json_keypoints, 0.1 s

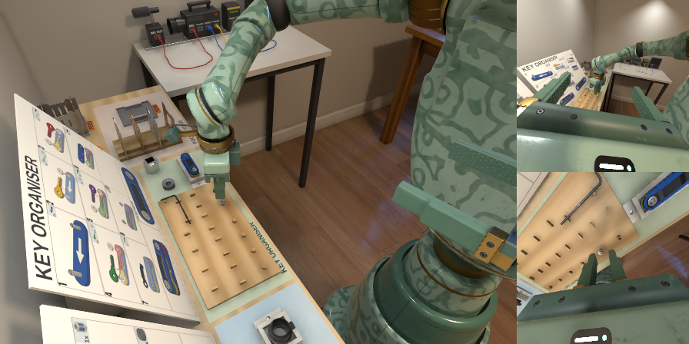R 431 -338 55, 0 0 -100, -43 -90 0, 23. L 341 17 354, 21 -97 -7, -97 -21 -12, 110. Base. Camera 613 134 577, -37 -63 -69, -87 50 1
{"right": {"points": [431.0, -337.5, 174.7, 440.4, -318.9, 54.6, 422.1, -357.2, 54.8]}, "left": {"points": [315.4, 134.4, 362.7, 278.1, 4.2, 346.3, 404.3, 30.8, 362.5]}, "base": [0.0, 0.0, 0.000]}

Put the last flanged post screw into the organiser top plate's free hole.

{"right": {"points": [430.3, -332.0, 166.3, 436.7, -312.3, 46.2, 424.3, -352.9, 46.3]}, "left": {"points": [315.4, 134.4, 362.7, 278.0, 4.1, 346.3, 404.2, 30.8, 362.5]}}
